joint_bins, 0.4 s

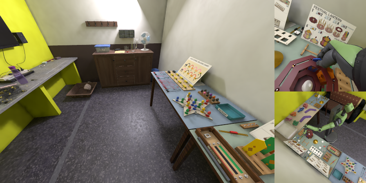R joints 137 123 50 -96 -56, -229 -723 934, 19 1 -98, 19 -98 3, 0, tips 16 39 124, 25 52 126, 7 54 125, -10 44 56. Torso joints 640. Base. Camera 138 9 1412, 81 8 -58, 10 -99 0

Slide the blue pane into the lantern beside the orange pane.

128 128 128 128 128 11 127 115 132 130 137 131 129 136 130 128 128 128 128 128 128 128
